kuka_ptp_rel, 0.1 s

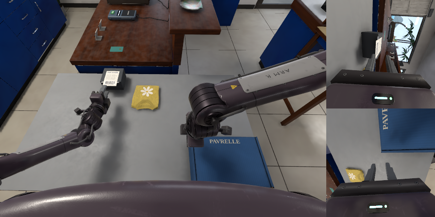R joints 98 30 -117 130 -71 -27 98, 364 -102 169, 30 0 -95, -95 1 -30, 29. L joints 27 50 -74 81 40 -16 -27, 629 297 106, 98 -2 -20, 20 0 98, 30. Torso joints 843. Base. Head 0 57. Camera 125 1 720, 54 0 -84, 0 -100 0

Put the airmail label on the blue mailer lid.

L: PTP_REL {A1 0.09, A2 -1.11, A3 0.02, A4 -1.78, A5 0.10, A6 0.80, A7 0.27}
L: GRIP(26.5)
